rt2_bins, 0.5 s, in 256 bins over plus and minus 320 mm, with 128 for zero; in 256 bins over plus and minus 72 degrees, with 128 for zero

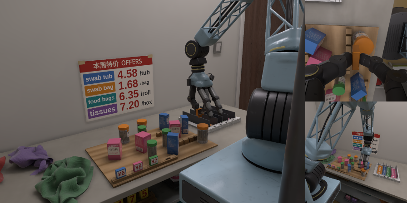R 502 -225 165, -9 1 -100, -99 9 9, 5, tips 0 -16 174, 30 96 176, 0 12 177, -30 94 176. Camera -156 552 499, 76 -58 -28, -62 -79 -4

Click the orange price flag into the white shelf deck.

0 136 81 124 128 130 129 255 128 128 128 128 128 128 128 128 128 128 128 128
